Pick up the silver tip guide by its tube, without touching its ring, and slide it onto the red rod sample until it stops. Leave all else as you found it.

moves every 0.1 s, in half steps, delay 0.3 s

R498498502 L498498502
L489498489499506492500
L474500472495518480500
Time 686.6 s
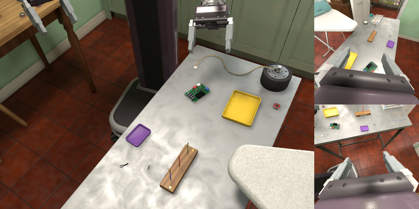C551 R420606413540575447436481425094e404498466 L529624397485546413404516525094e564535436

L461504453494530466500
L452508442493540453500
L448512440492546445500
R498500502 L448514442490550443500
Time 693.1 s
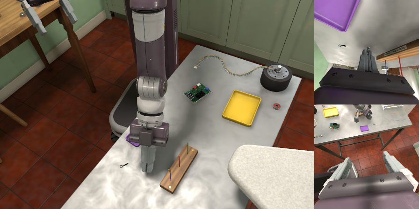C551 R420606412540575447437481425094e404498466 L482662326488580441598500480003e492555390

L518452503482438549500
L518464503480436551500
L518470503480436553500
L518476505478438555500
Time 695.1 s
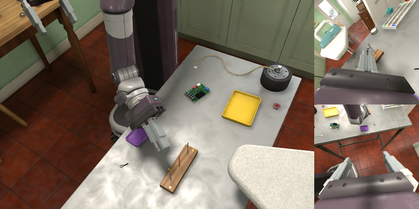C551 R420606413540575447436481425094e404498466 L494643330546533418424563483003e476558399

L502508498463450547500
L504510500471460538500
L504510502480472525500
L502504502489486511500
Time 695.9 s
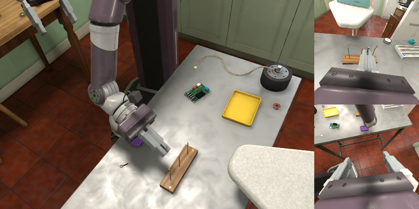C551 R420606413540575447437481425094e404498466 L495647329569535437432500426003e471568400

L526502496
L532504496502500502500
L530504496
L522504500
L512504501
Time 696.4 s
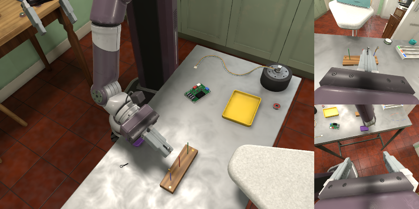C551 R420606413540575447437481425094e404498466 L498647328569535437432501427003e472568398

L504504500
hold
L500502502
L500502502
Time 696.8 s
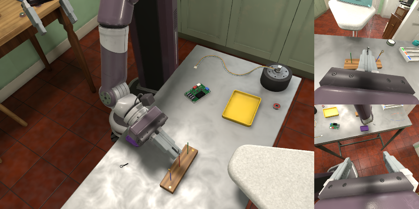C551 R420606413540575447437481425094e404498466 L502648328569536437432501427003e475568397

hold
hold
L500498502
L500496502
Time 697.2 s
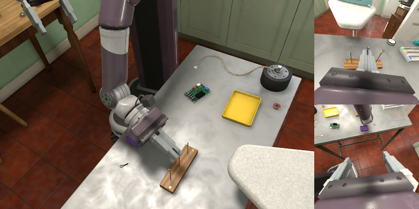C551 R420606413540575447437481425094e404498466 L503649328569536437432501427003e475569397

hold
L502498502
L502500502
L500502502
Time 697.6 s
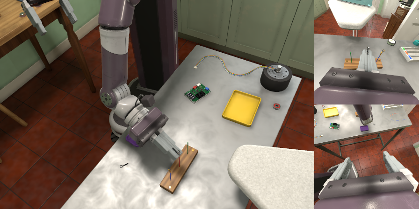C551 R420606413540575447437481425094e404498466 L503649328569536437432501427003e475569397

hold
hold
hold
L500500502
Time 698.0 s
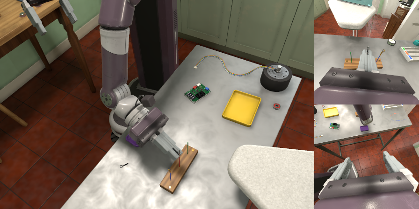C551 R420606413540575447437481425094e404498466 L503650328569536437432501427003e475569397

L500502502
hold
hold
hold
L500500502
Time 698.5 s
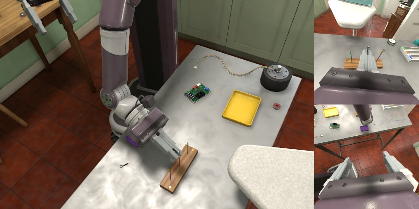C551 R420606413540575447437481425094e404498466 L503650328569536437432501427003e475570397

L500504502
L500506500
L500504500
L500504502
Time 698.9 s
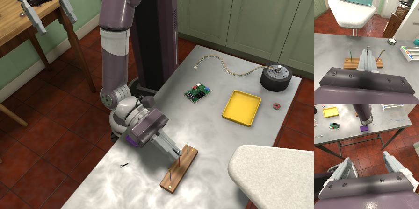C551 R420606413540575447437481425094e404498466 L503650328569536437432501427003e475570397

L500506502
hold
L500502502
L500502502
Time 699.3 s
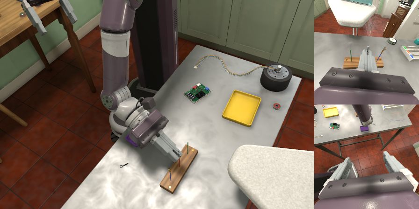C551 R420606413540575447437481425094e404498466 L503652328569536437432501427003e475572397

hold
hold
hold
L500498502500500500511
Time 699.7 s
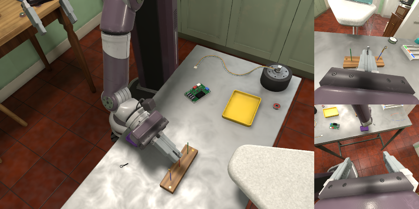C551 R420606413540575447437481425094e404498466 L503653328569536437432501427003e475573397

hold
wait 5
L493494508
L485488515
L472474528
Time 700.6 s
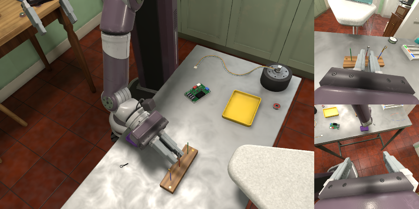C551 R420606413540575447437481425094e404498466 L503653328569536437432501427014e475573397

L463462537
L459452539
L463450535500498500526
L470454530
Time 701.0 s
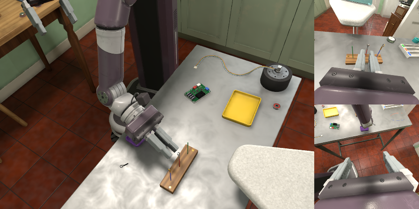C551 R420606412540575447437481425094e404498466 L498650332568536437432500427014e473570399

L478464523
L487478513
hold
hold
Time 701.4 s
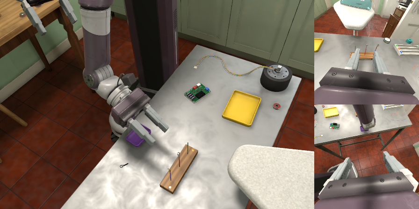C551 R420606413540575447437481425094e404498466 L491640339568536437432500427040e467559402

hold
hold
hold
hold
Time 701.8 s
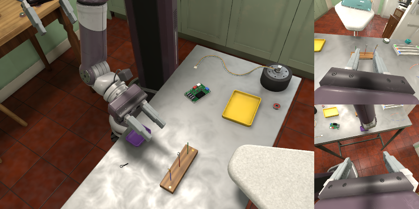C551 R420606413540575447437481425094e404498466 L490639339569536437432501426040e465556403

hold
hold
hold
hold
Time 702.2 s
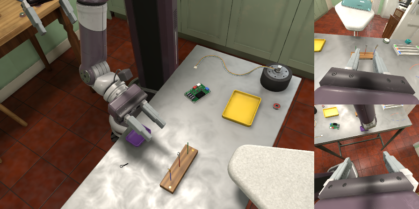C551 R420606413540575447437481425094e404498466 L490639339569536437432501426040e465556403

hold
hold
hold
hold
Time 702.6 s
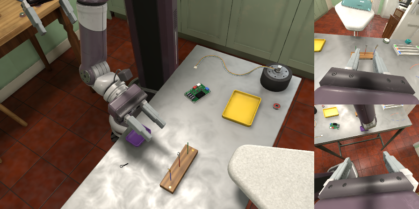C551 R420606413540575447437481425094e404498466 L490639339569536437432501426040e465556403

hold
hold
hold
hold
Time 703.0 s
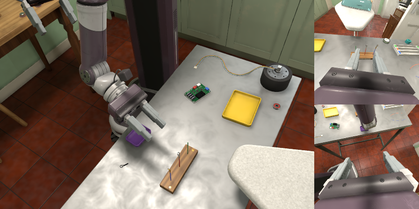C551 R420606413540575447437481425094e404498466 L490639339569536437432501426040e465556403

hold
hold
hold
hold
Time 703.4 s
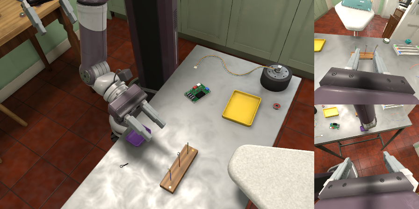C551 R420606413540575447437481425094e404498466 L490639339569536437432501426040e465556403

done
